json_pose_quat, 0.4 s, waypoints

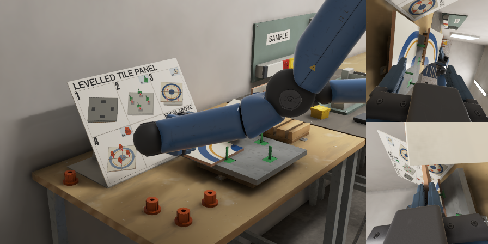R 553 -82 134, 71 68 -20, 0 -28 -96, 9. L 534 237 141, 25 -93 -26, 0 -27 96, 78. Base. Camera -206 1079 579, 64 -69 -34, -74 -68 0
{"right": {"position": [0.553, -0.082, 0.134], "rotation": [0.555, -0.739, 0.230, -0.305], "gripper": 0.009}, "left": {"position": [0.534, 0.237, 0.141], "rotation": [0.601, 0.789, 0.075, 0.103], "gripper": 0.078}, "base": [0.000, 0.000, 0.000]}

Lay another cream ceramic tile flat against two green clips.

{"right": {"position": [0.549, -0.080, 0.098], "rotation": [0.564, -0.731, 0.231, -0.306], "gripper": 0.000}, "left": {"position": [0.534, 0.238, 0.141]}}
